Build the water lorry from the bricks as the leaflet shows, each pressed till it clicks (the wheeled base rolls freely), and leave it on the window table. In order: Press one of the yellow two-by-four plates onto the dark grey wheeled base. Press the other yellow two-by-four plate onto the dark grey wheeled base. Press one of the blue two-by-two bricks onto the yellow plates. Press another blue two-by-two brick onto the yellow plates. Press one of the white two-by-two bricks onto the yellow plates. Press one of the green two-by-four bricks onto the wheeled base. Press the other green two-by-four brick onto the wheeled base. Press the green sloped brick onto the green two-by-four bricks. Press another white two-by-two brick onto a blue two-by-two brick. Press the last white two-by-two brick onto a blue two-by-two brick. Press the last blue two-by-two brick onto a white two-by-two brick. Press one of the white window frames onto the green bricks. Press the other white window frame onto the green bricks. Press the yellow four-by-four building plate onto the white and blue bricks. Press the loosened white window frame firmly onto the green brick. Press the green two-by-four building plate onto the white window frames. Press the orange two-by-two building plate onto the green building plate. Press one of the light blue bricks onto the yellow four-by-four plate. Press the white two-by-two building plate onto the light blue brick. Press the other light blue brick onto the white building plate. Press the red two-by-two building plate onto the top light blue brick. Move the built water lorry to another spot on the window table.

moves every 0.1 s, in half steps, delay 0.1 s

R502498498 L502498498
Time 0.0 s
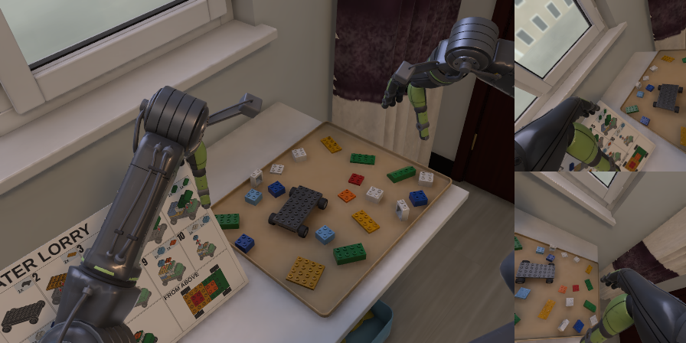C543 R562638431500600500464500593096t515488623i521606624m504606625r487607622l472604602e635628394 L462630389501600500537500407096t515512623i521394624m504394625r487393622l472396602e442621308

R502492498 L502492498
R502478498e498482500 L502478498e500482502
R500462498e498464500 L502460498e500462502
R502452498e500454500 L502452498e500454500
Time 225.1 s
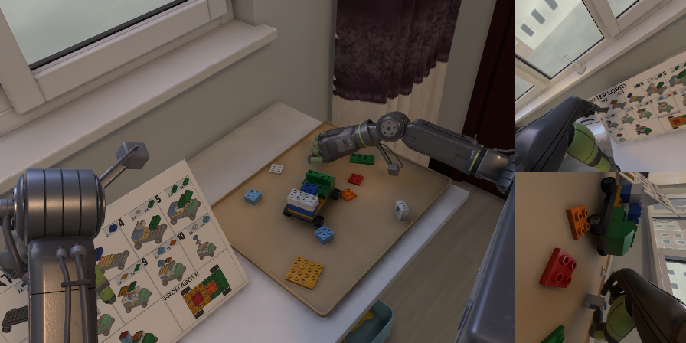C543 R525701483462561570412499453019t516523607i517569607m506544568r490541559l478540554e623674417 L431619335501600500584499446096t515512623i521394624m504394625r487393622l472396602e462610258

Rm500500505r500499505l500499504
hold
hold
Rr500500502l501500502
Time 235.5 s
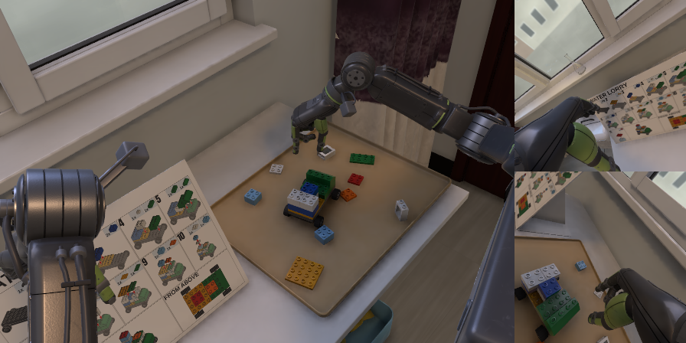C543 R517678462500600500401500516035t513514627i521587629m505540589r490540563l479540557e605659434 L431619335501600500584499446096t515512623i521394624m504394625r487393622l472396602e462610257

Ri496510497m501502494r500500502
Rt501494498i497505498m501500498l500500501
hold
hold
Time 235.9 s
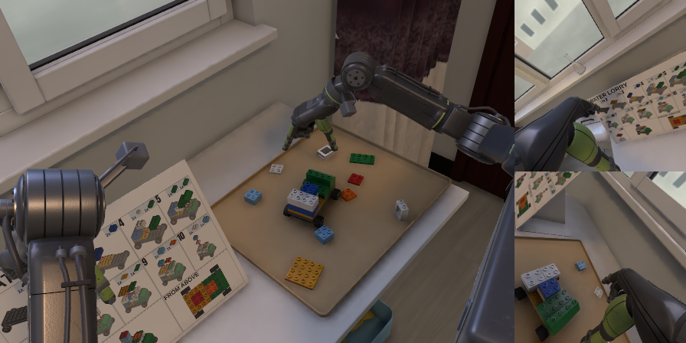C543 R517678462500600500401500516072t515488623i516605624m506544575r490540566l479539559e605659434 L431619335501600500584499446096t515512623i521394624m504394625r487393622l472396602e462610257

hold
hold
R507500509498504500500t500515502i500491502
R512504521492508503500t500518499i500488502
R518516532482518504500t500517496i500488501
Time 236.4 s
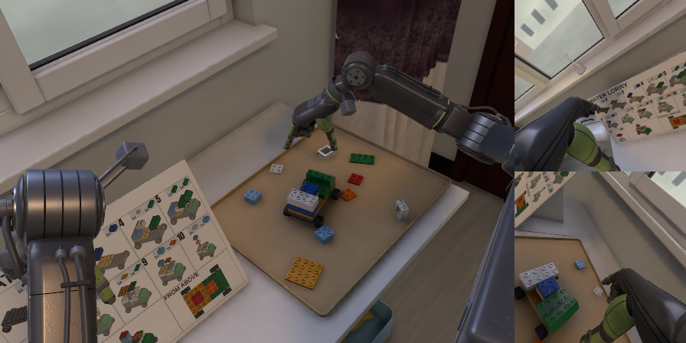C543 R518678464500600499402500518062t515495624i515599626m506544575r490541566l479539560e605659434 L431619335501600500584499446096t515512623i521394624m504394625r487393622l472396602e462610257

R521528542473530507500t500512489i500495498
R523532544467536512500t501511485i500499498
R523532542465540514500t501511487i500495490
R525532540466540516500t501506492i501489482
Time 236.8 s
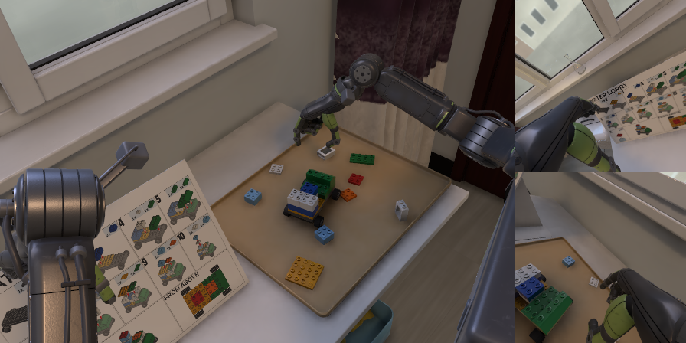C543 R522684472490597478408499540039t516513612i515590625m506544575r490541566l479539560e607660433 L431619335501600500584499446096t515512623i521394624m504394625r487393622l472396602e462610257

R524532538468540520500t500504497i501489483
R524534538470540521500t500502499i501491490
R524534536472540523500t500507499i500498504m500500499r500500499l500500499
R524536536475538525500t500501500i500497500r500499500l501500500
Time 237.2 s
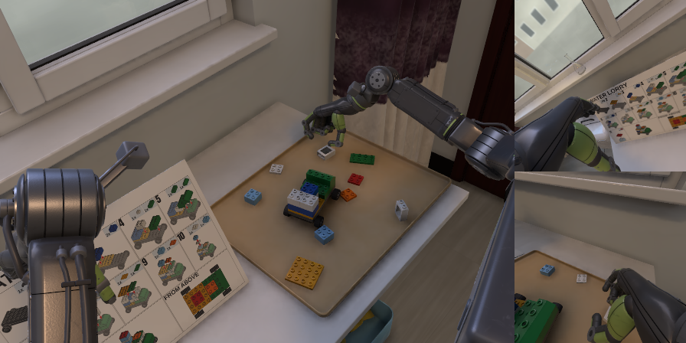C543 R526692481466586462425500566026t517519606i516576608m506544575r490541566l479539560e610665429 L431618335501600500584499446096t515512623i521394624m504394625r487393622l472396602e462610257

R524538534478532523500t500505499i501494497r500500499l500500499
R517534526488522515500t501510497i503485491m500500497r500500497l500501498
R510528515495512509500t500498500i500500499m500500501r499500500l500500501
R505512506r500500501l500500501
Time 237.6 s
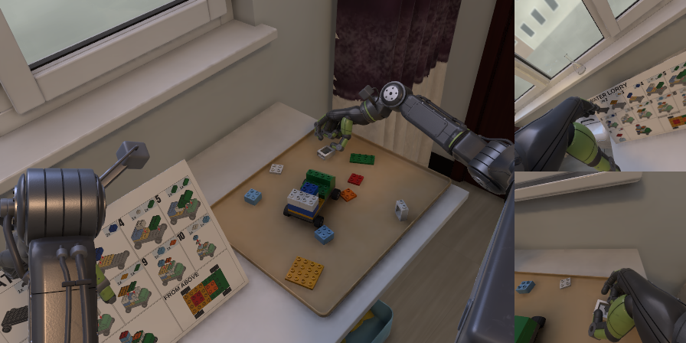C543 R529700487446574460440500580013t517527605i518566605m506544572r490540564l478540558e611671424 L431618335501600500584499446096t515512623i521394624m504394625r487393622l472396602e462610257

R502500500500502500500
hold
Ri500501500
R502498498
R500506498
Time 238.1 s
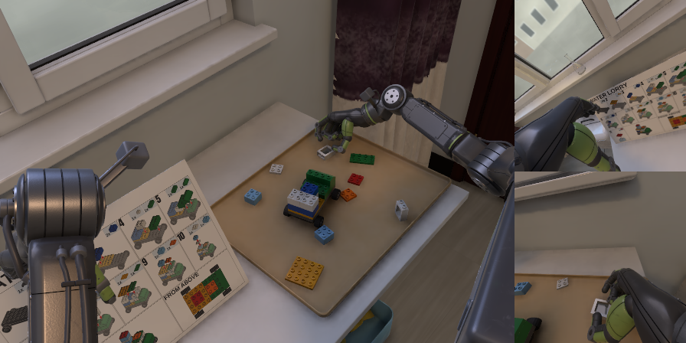C543 R530701488445573460441500581024t517520606i516573608m506544575r490540566l478539560e610671424 L431619335501600500584499446096t515512623i521394624m504394625r487393622l472396602e462610257

R500514500500498500500
R498524500
R498530498
R500526496
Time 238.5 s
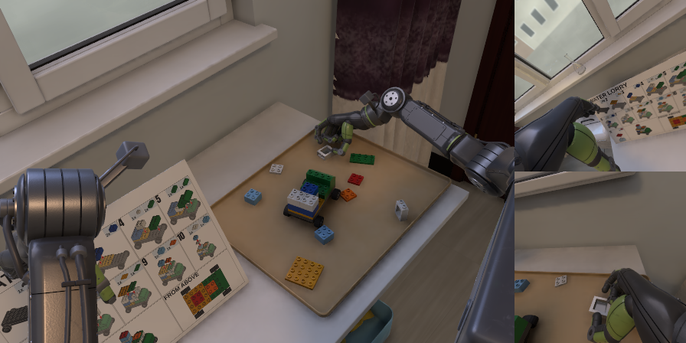C543 R529704488445573459441500580024t517520606i517574608m506544575r490540566l478539560e609672423 L431619335501600500584499446096t515512623i521394624m504394625r487393622l472396602e462610257

R502516498
hold
R502512496498498500500
Rl500500501
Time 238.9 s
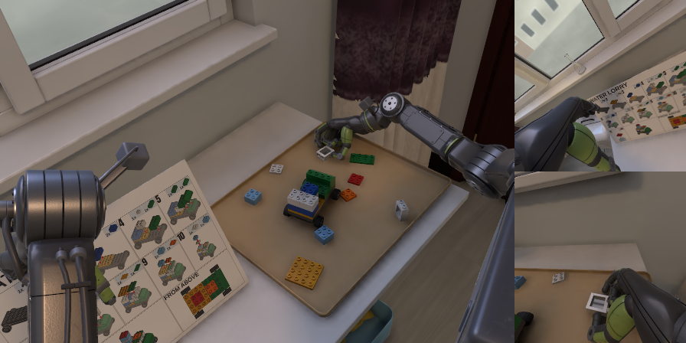C543 R529707489445574461441499581024t517520606i517574608m506544575r490540566l479539559e608673423 L431618334501600500584500446096t515512623i521394624m504394625r487393622l472396602e462610257

hold
R502508496m500499500
R502500496
R502492496496500498500m499499500
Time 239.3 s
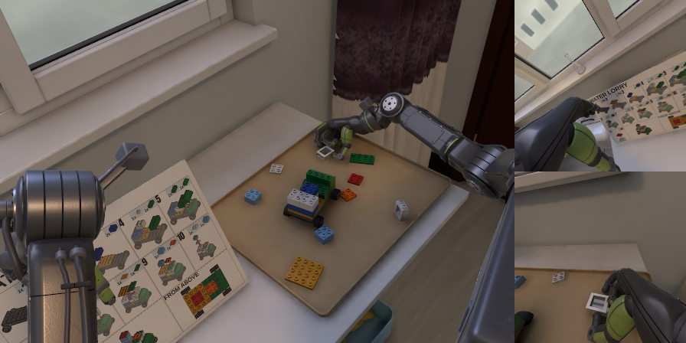C543 R529707489445574461440498580024t517520606i517574608m506544574r490540566l480539559e608673423 L431619335501600500584499446096t515512623i521394624m504394625r487393622l472396602e462610258

R502492498505498489500l499500501
R504492500516498480500
R506494501521498474500m500501500
R506496499521498474500l500500499
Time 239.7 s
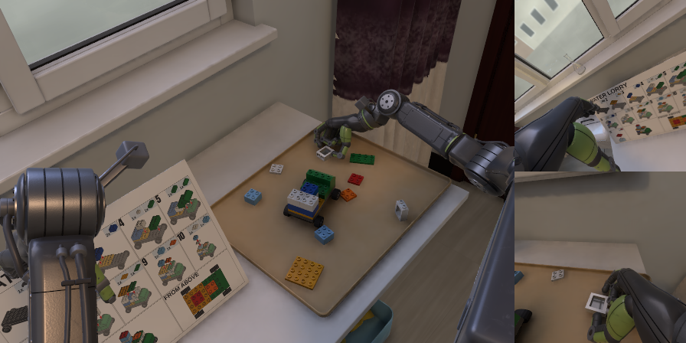C543 R530707489452580464440500580023t517520606i517574608m506543574r490540566l478539560e610671424 L431619335501600500584499446096t515512623i521394624m504394625r487393622l472396602e462610258

R504496502521498474500
R502498502519498474500
R502502500512500485500
R502508498
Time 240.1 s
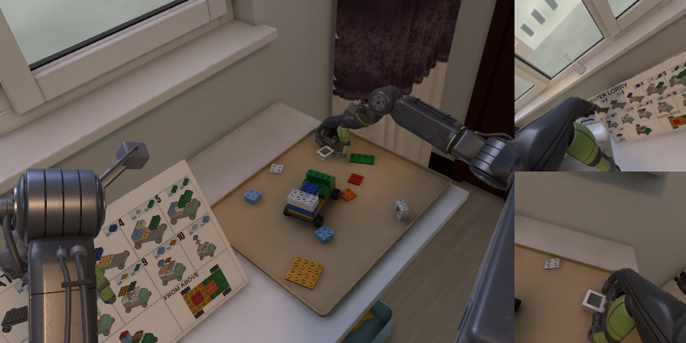C543 R531707490471593477439500579024t517520606i517574608m506544574r490540566l478539559e611669426 L431618335501600500584499446096t515512623i521394624m504394625r487393622l472396602e462610257

R502508498
R500504498
hold
hold
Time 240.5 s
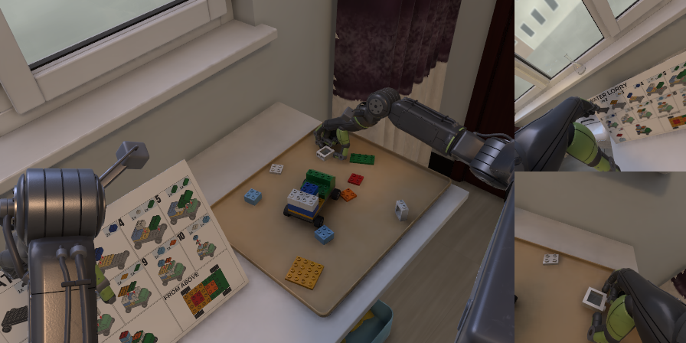C543 R532709490473594479439500579024t517520606i517574608m506544574r490540566l478539559e611669425 L431618335501600500584499446096t515512623i521394624m504394625r487393622l472396602e462610257

Rt500504500i500495500
hold
hold
Rt501503500i501495500
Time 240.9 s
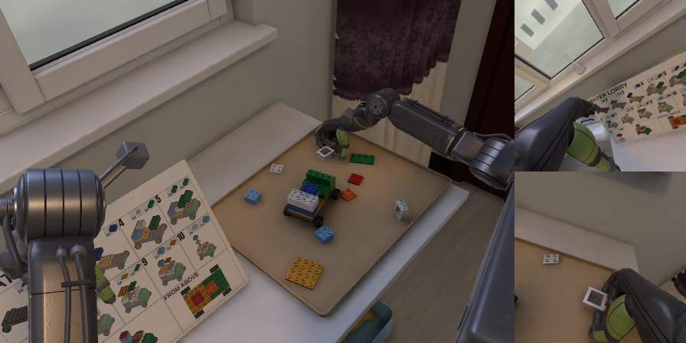C543 R531709490473594479439500579019t517523606i517570608m506544574r490540566l478539559e611669425 L431619335501600500584499446096t515512623i521394624m504394625r487393622l472396602e462610257

Ri501495500
Rt500498500i500499500
Rt499501499i500498498m500500499r500500499
Rt500505498i501495497m501500497r500500497l501500497
Rt500508498i501494497
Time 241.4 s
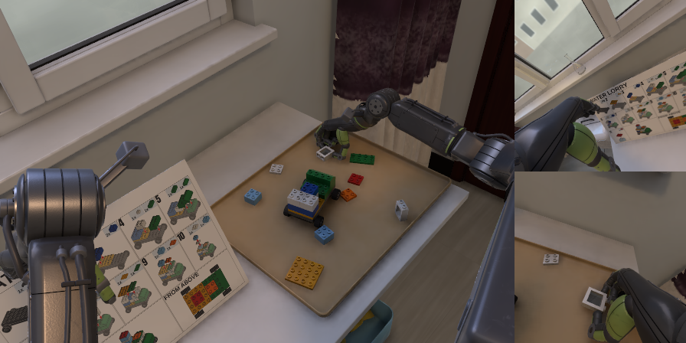C543 R531709490472594479439500579017t517523606i517567607m506544574r490540566l478539559e611669425 L431619335501600500584499446096t515512623i521394624m504394625r487393622l472396602e462610257

Rm500500497r500500497
Rt500507498i501492498m500500497r500500497l501501497
Rm500500497
Rm500500497r500500497
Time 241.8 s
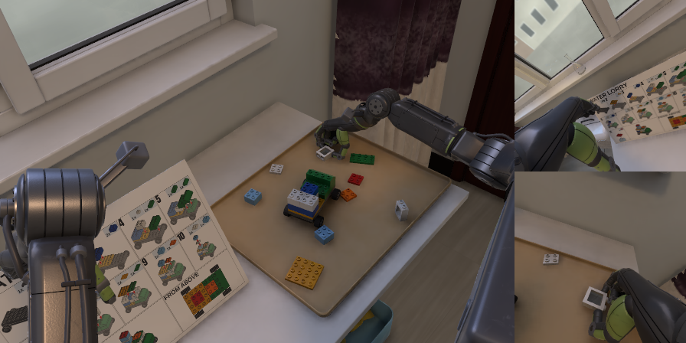C543 R531709490472594479439500579016t517525606i517567608m506544570r490540562l479539555e611669425 L431619335501600500584499446096t515512623i521394624m504394625r487393622l472396602e462610257

R502490498i501491497m500500497r500500497l500500498
R502484498
R502476500502500498500m500500497r500501497l500500498
R500470498505502493500
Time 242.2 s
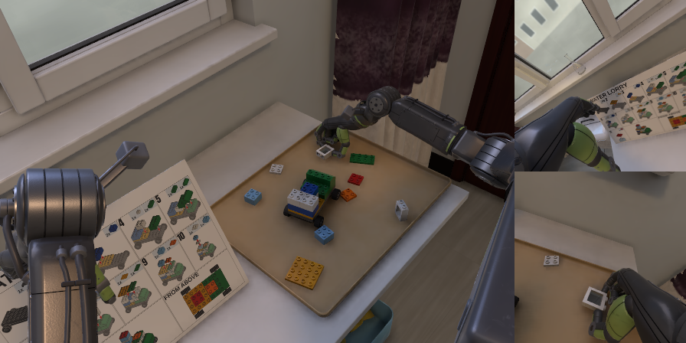C543 R532707490473594479439500579016t517525607i517567608m506544567r491540559l479540553e612669426 L431619335501600500584499446096t515512623i521394624m504394625r487393622l472396602e462610257

R500474496512506481500m500500497r499501498l500501499
R497482494521508470500
R497488494524510465500
R497490494526512463500m500501499r500502499l500501499
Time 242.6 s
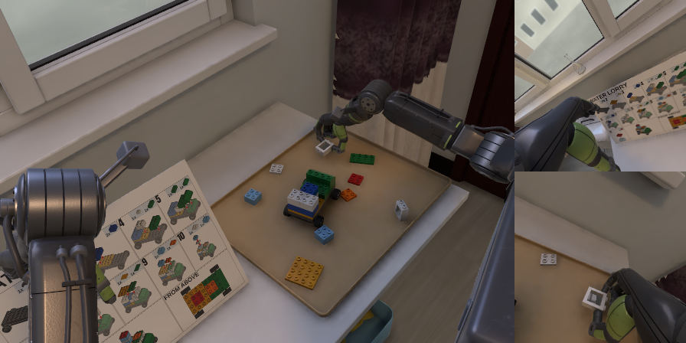C543 R532703490488599491443500582016t517525607i517567608m506544563r490541557l479541552e612667427 L431618335501600500584499446096t515512623i521394624m504394625r487393622l472396602e462610257

R495490494526512461500
R495490494524510461500
R496492496522510461500
R498494496522512461500
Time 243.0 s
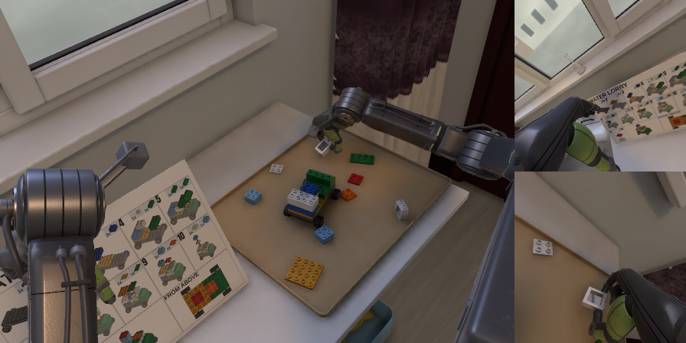C543 R532701490517598510450500587016t517525607i517567608m506545563r490543556l478542551e605666429 L431619335501600500584499446096t515512623i521394624m504394625r487393622l472396602e462610257

R498494496522512459500
R500494498522512459500
R500496498520510460500
R500498498517510458500
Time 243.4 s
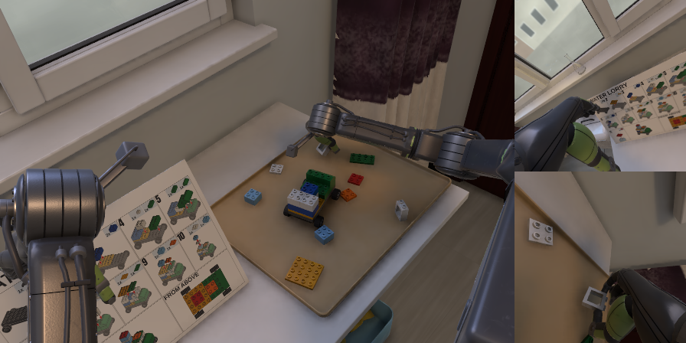C543 R533700490547586522459499591016t517525607i517567608m506545563r490543556l478542551e593665430 L431619335501600500584499446096t515512623i521394624m504394625r487393622l472396602e462610257

R500496498515512458500
R500496498516510462500
R502498500513506470500
R504500500508506481500
